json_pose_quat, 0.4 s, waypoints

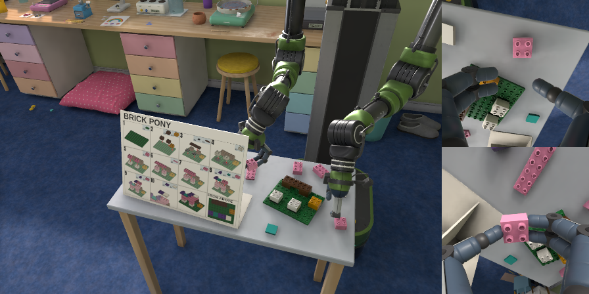R 476 -275 98, -1 0 -100, -68 74 1, 27, tips 0 -22 129, 12 22 130, -12 22 130. L 558 -10 65, 0 -1 -100, 100 7 0, 43, tips 0 30 130, 12 -29 131, -12 -29 131. Base. Camera 1244 -96 848, -72 -26 -65, -30 95 -5
{"right": {"position": [0.476, -0.275, 0.098], "rotation": [0.005, 0.364, -0.931, -0.003], "gripper": 0.027, "thumb": [0.000, -0.022, 0.129], "index": [0.012, 0.022, 0.130], "middle": [-0.012, 0.022, 0.130]}, "left": {"position": [0.558, -0.010, 0.065], "rotation": [0.001, 0.681, 0.732, -0.003], "gripper": 0.043, "thumb": [0.000, 0.030, 0.130], "index": [0.012, -0.029, 0.131], "middle": [-0.012, -0.029, 0.131]}, "base": [0.000, 0.000, 0.000]}

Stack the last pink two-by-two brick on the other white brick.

{"right": {"position": [0.510, -0.202, 0.077], "rotation": [0.007, 0.528, -0.849, -0.009], "gripper": 0.013, "thumb": [0.000, -0.017, 0.127], "index": [0.012, 0.017, 0.128], "middle": [-0.012, 0.016, 0.128]}, "left": {"position": [0.563, 0.022, 0.048], "rotation": [-0.002, 0.635, 0.772, 0.000], "thumb": [0.000, 0.031, 0.130]}}
